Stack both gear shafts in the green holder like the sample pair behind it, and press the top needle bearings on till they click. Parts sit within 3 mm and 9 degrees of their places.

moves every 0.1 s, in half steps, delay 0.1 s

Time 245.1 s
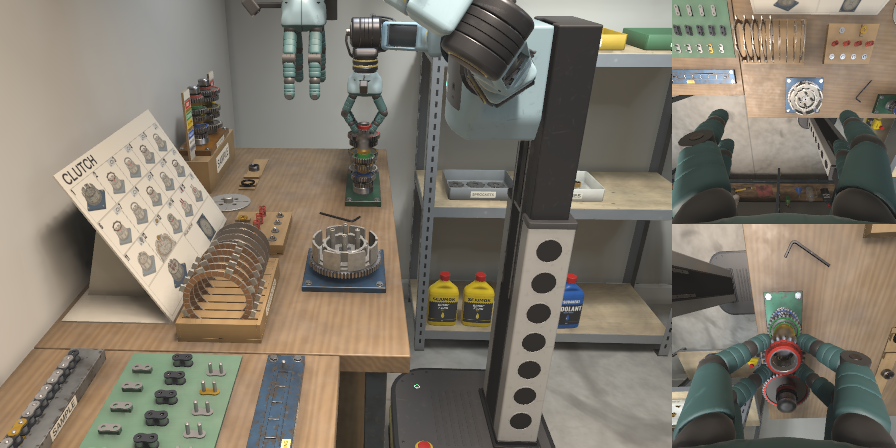C525 R522591594500600500400500509026t520479629i519521630m481520630r481479630e532546669 L491541476500600500507500600112t519566631i519434631m481434631r481566631e553520447

Ri502448454m502450455r502551455
Ri502448454m502450455r502551455
R502500501500502500500i502448454m502450455r502551455
R500502500i502448454m502450455r502551455
R500506500i502448454m502450455r502551455
R502512501i502448454m502450455r502551455
R502516501i502448454m502450455r502551455
R502520501499500502500t498535480i502448454m502450455r502551455
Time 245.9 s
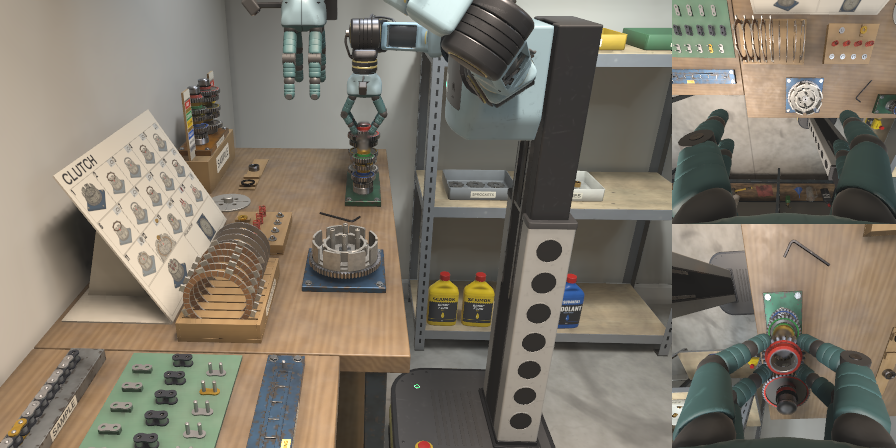C525 R522592594500600501400500510026t520479629i519521630m481520630r481479630e532547669 L491541476500600500507500600112t519566631i519434631m481434631r481566631e553520447

R502520501i502448454m502450455r502551455
R504518502i502448454m502450455r502551455
R502514501i502448454m502450455r502551455
Ri502448454m502450455r502551455
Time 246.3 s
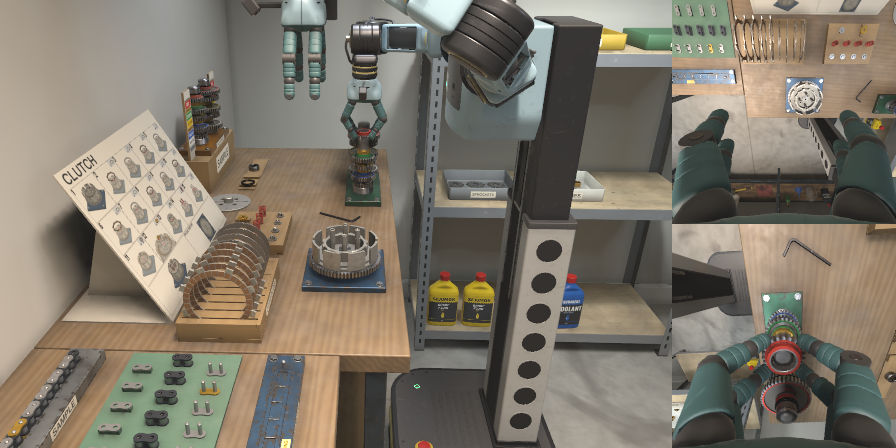C525 R522595593500600500400500510025t520479629i519521630m481520630r481479630e532548669 L491541476500600500507500600112t519566631i519434631m481434631r481566631e553520447

Ri502448454m502450455r502551455
R504500500i502448454m502450455r502551455
R504500502i502448454m502450455r502551455e501494503
R505500504i502448454m502450455r502551455
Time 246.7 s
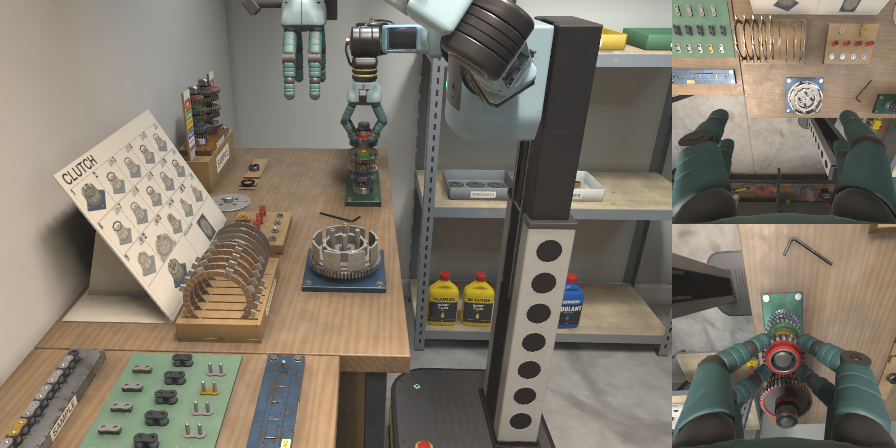C525 R522596593500600500400500510025t520479629i519521630m481520630r481479630e532548669 L491541476500600500507500600112t519566631i519434631m481434631r481566631e553520447

R502500505i502448454m502450455r502551455
R501502503i502448454m502450455r502551455
R502504501i502448454m502450455r502551455
Ri502448454m502450455r502551455
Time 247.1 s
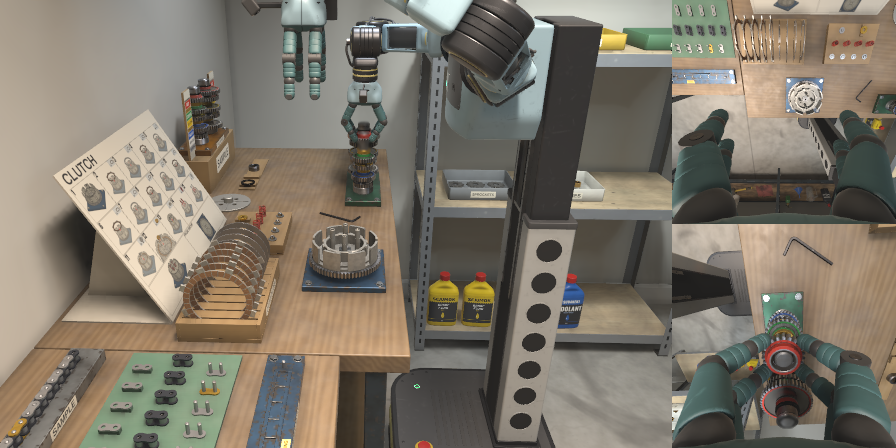C525 R522596593499600500400499510025t520479629i519521630m481520630r481479630e532548669 L491541476500600500507500600112t519566631i519434631m481434631r481566631e553520447

Ri502448454m502450455r502551455
Ri502448454m502450455r502551455
Ri502448454m502450455r502551455
Ri502448454m502450455r502551455
Ri502448454m502450455r502551455
R501506503i502448454m502450455r503551455
R501518503i502448453m502450454r503551455
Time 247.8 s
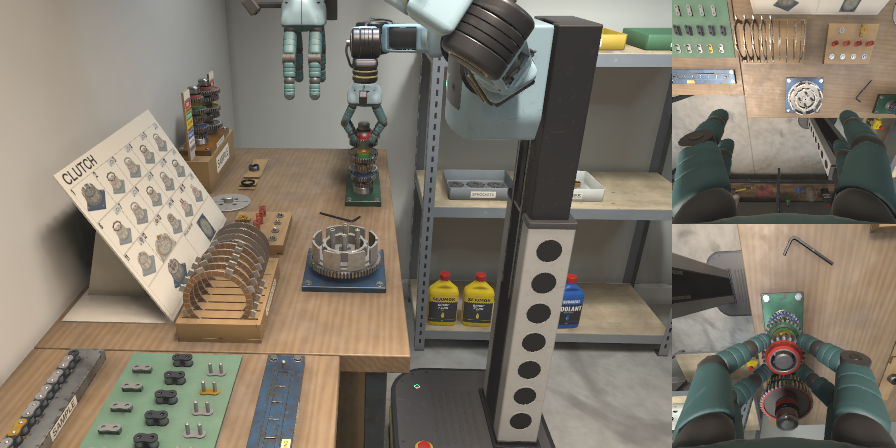C525 R522597593500600500400499510025t520479629i519521630m481520630r481479630e532548669 L491541476500600500507500600112t519566631i519434631m481434631r481566631e553520447

R503528503i502448453m503450454r503551455
R504530502i503449454m503450455r503551455
R504524502t499519493i502467483m502468483r502532483
Rt500500499i500500501m500500499r500499500
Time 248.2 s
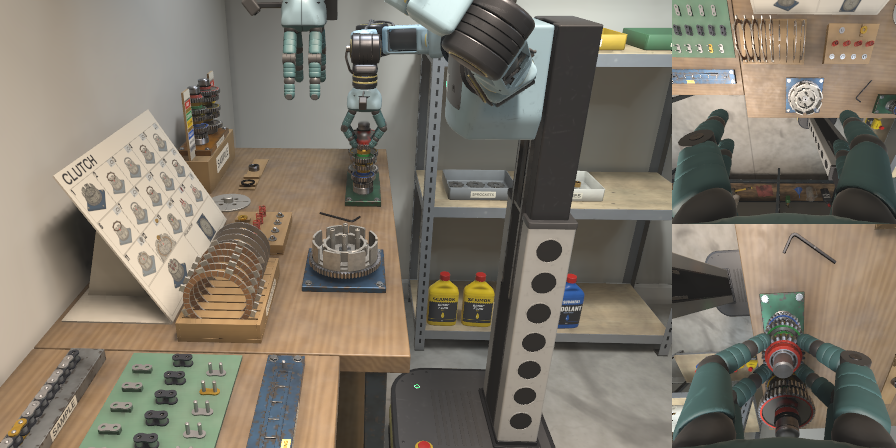C525 R522601593500600500400500510026t520479629i519521630m481520630r481479630e532550669 L491541476500600500507500600112t519566631i519434631m481434631r481566631e553520447

R501504503t500498500i500502500m500502500r500498500
Rt499497500i500503500m500503500r500497500
Rm500502500
hold
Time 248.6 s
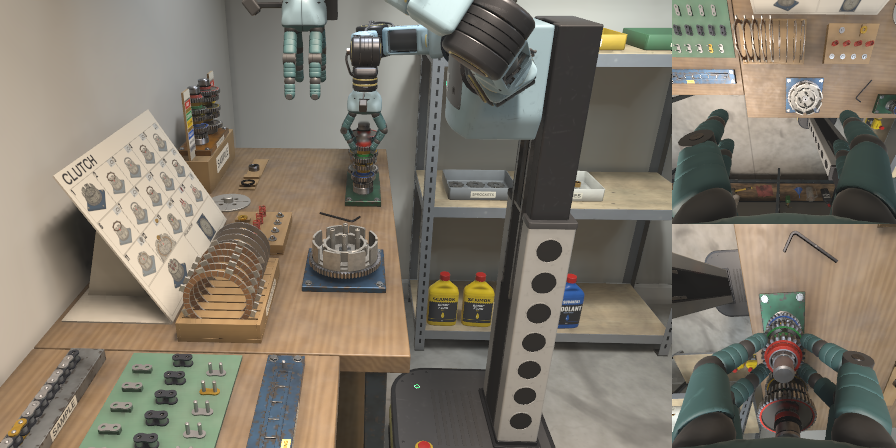C525 R522601594500600500400500510034t520475629i519525631m481524630r481475630e532550669 L491541476500600500507500600112t519566631i519434631m481434631r481566631e553520447

hold
hold
R504480502
R501458503t500498500i500503499m500504500r500497500
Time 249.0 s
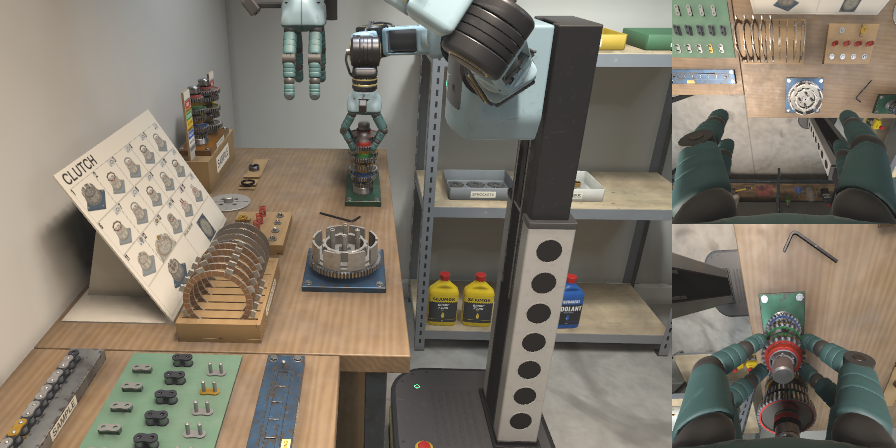C525 R522601594500600500400500510034t520475629i519525630m481524630r481475630e532550669 L491541476500600500507500600112t519566631i519434631m481434631r481566631e553520447

R494426504500504500500t500495501i500505500m500505501r500496501
R486406507500508500500m500505501r500496501
R468416512500516500500t499497501i500503501r500497501
R448444518500524500500t499499501m500502501
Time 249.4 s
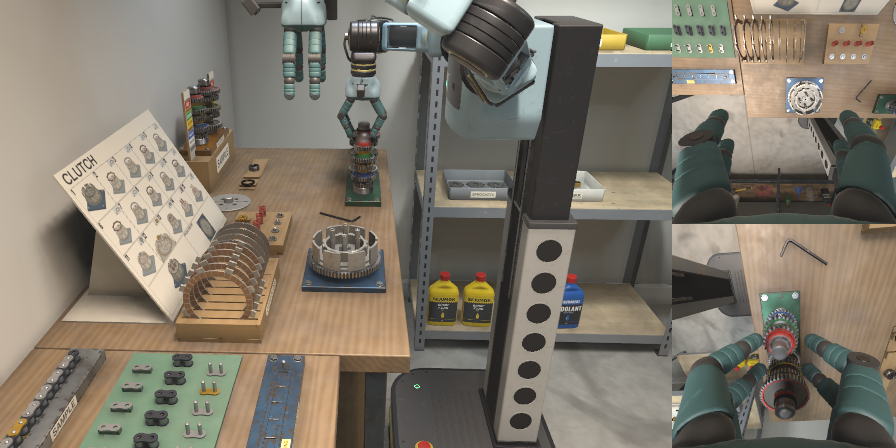C525 R520589594499600500401499513043t519470630i519530630m481529631r481471631e532545669 L491541476500600500507500600112t519566631i519434631m481434631r481566631e553520447

R427484524500534500500
R412516530500542500500m500501500r500499500e502502501
R401540534500548500500e503510503
R393554537500550500500
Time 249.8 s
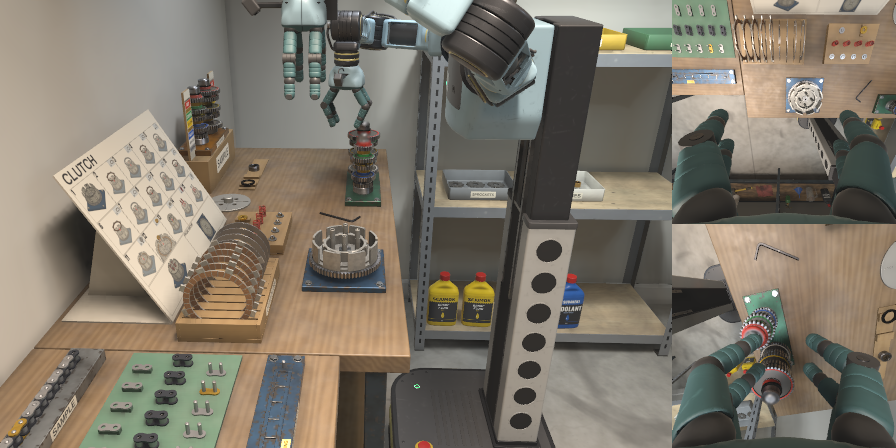C525 R507589598500600500405500532044t519470631i519530631m481530631r481470631e532545669 L491541476500600500507500600112t519566631i519434631m481434631r481566631e553520447

R388562539499552502500
R388566539501552503500
R388568539501552503500
R388570539501552503500
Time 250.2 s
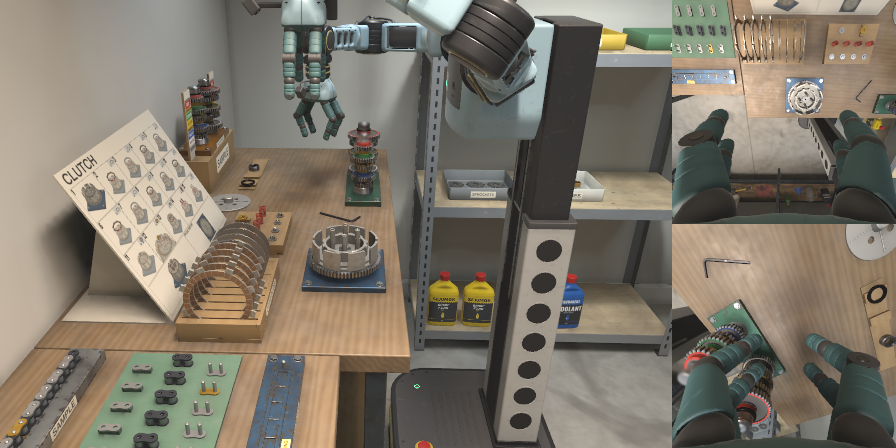C525 R490598603501600500417501556044t519470631i519531631m481530631r481470631e531548668 L491541476500600500507500600112t519566631i519434631m481434631r481566631e553520447

R388570539501552503500
R388570539501552503500
R386568538501554503500e472520452
R386568538501554503500
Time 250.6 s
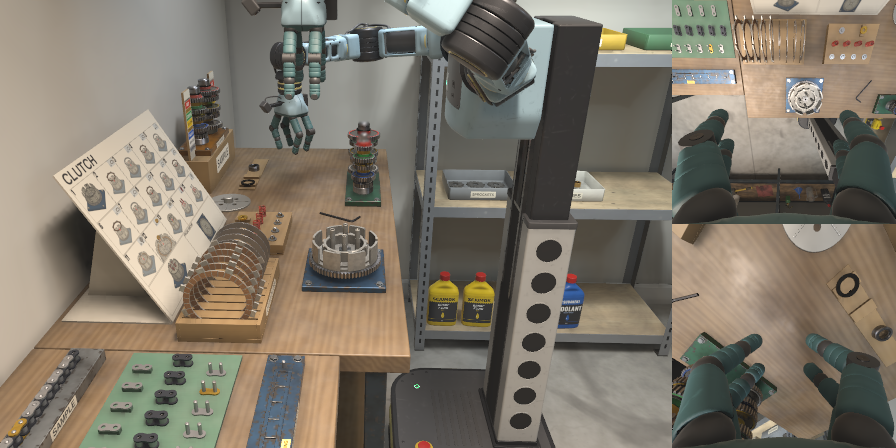C525 R473608609502600500436501577044t519470631i519531631m481530631r481470631e527552662 L491541476500600500507500600112t519566631i519434631m481434631r481566631e553520447

R386568538500552504500
R390568538503550503500
R409560531503542503500
R432550524503534503500
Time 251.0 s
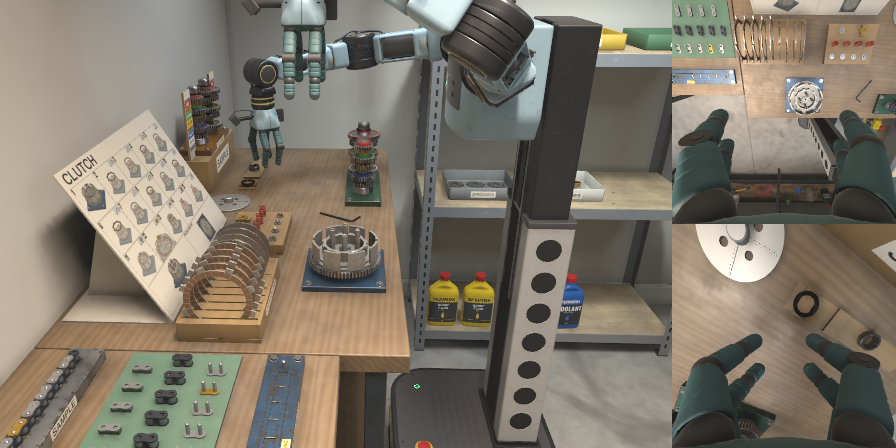C525 R456619614502600500458501591044t519470631i519531631m481530631r481470631e522555651 L491541476500600500507500600112t519566631i519434631m481434631r481566631e553520447

R460532515
R481518509500512504500
hold
hold
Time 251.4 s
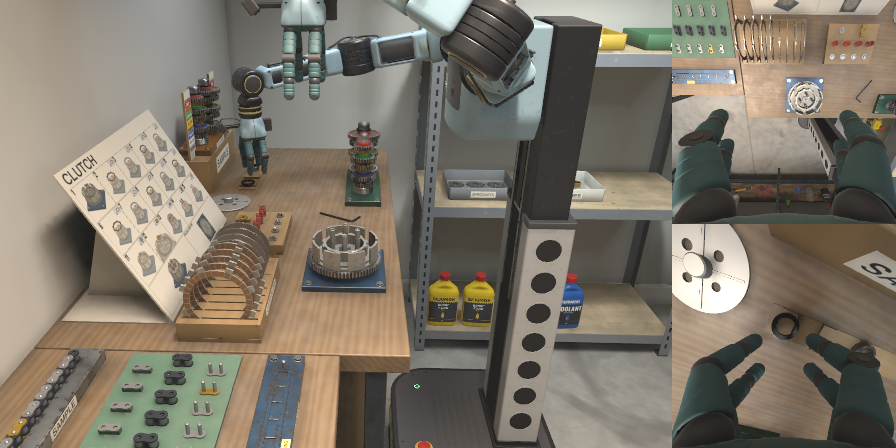C525 R450623616501600500467500594044t519470631i519530631m481530631r481470631e520557645 L491541476500600500507500600112t519566631i519434631m481434631r481566631e553520447

hold
hold
R501518503
R501538503500498500500
R501552503
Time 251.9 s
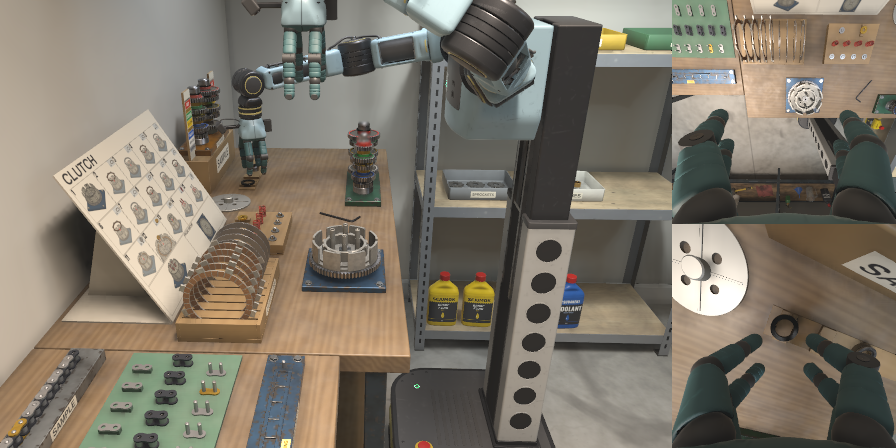C525 R450624616500600500467500595044t519470631i519530631m481530631r481470631e520558645 L491541476500600500507500600112t519566631i519434631m481434631r481566631e553520447

R501552503
R501540503
R503524503t500505500i500495500m500495500r500505500
R503510503499498502500
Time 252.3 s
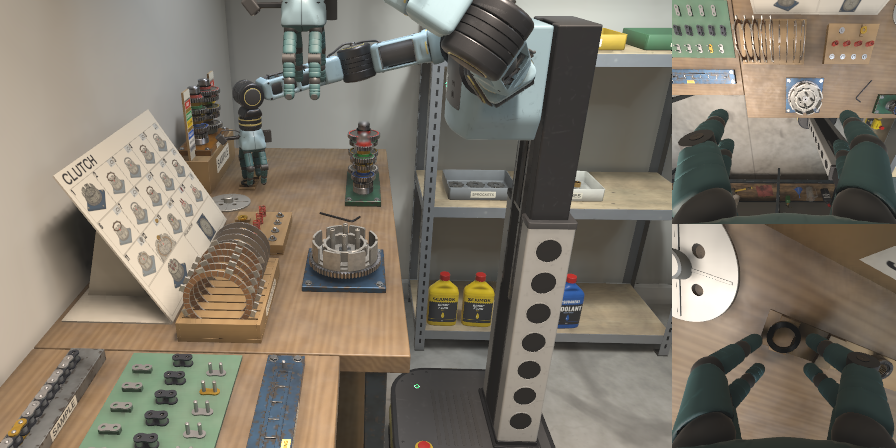C525 R450632616501600500466500594044t519470631i519530631m481530631r481470631e520561642 L491541476500600500507500600112t519566631i519434631m481434631r481566631e553520447

R504504502499496502500t500505500i500495500r500505500
Rt500501500i500499500m500499500r500501500
R504500502t500509497i500486496m500486496r500514496
Rt500520493i500470488m500471488r500529488
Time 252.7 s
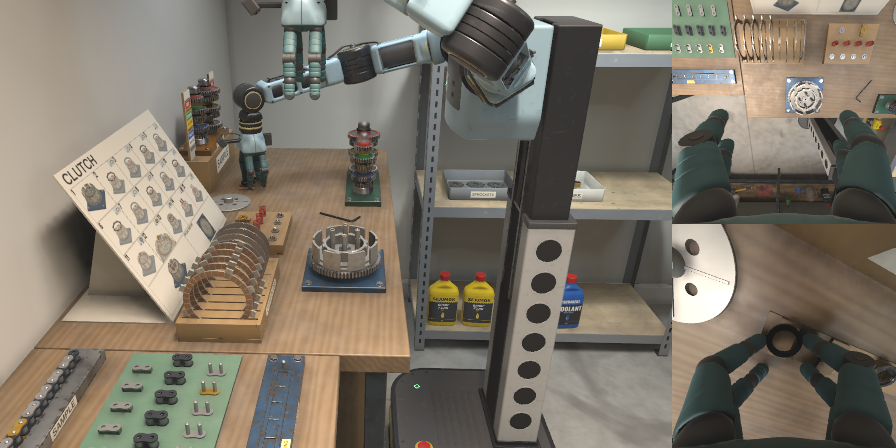C525 R450632616500600500465500594036t519475631i519527631m481526631r481474631e521561642 L491541476500600500507500600112t519566631i519434631m481434631r481566631e553520447

Rt500527488i500460480m500462480r500538480
Rt500523491i500465484m500477488r500524488
Rt500519494i500470488m500492497r500509497
Rt500513497i500477493m500499501r500501501
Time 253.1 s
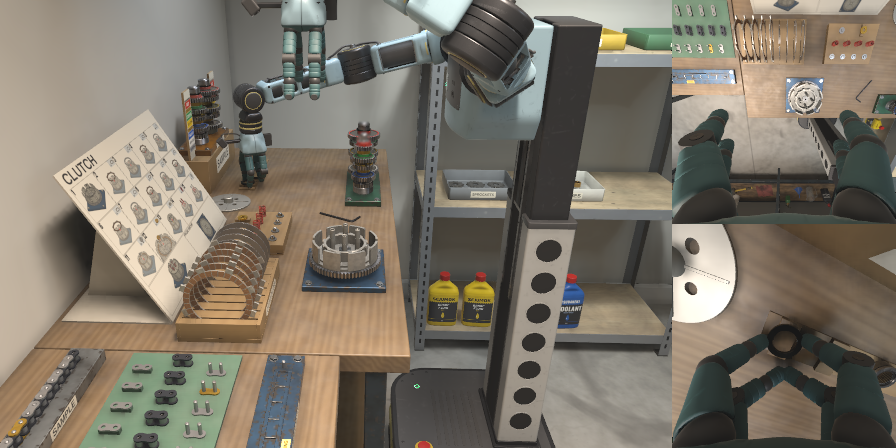C525 R450633616500600500465500594031t519477630i519525631m481505624r481495624e521561642 L491541476500600500507500600112t519566631i519434631m481434631r481566631e553520447

Rt500510498i500483495m500503503r500497502
Rt500508499i500487497m500506503r500494503
Rt500506499i500489498m500508503r500492503
R504496502t500504500i500492499m500509503r500490503
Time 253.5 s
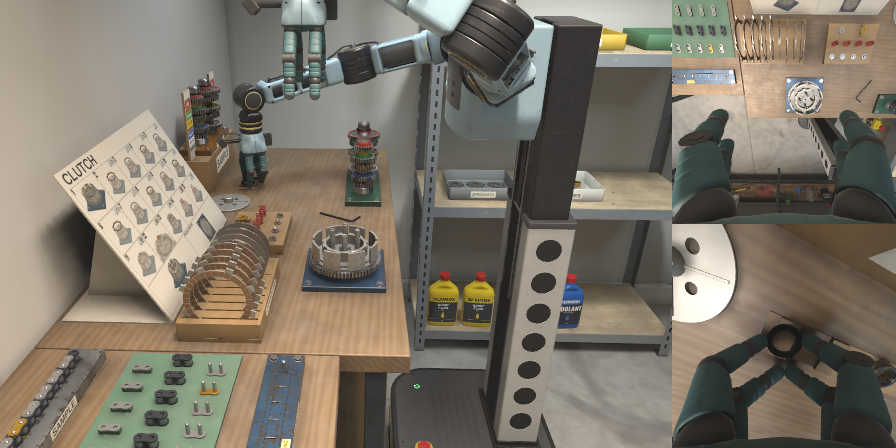C525 R450633616500600500465500594033t519476631i519525631m481510627r481491627e521561642 L491541476500600500507500600112t519566631i519434631m481434631r481566631e553520447

R506482501i500494498m500508502r500492502
R513464500t500503500i500494499m500506502r500493502
R541444492500498500500i500495499m500505501e511474553
R572430482t500503499r500497501e521468578
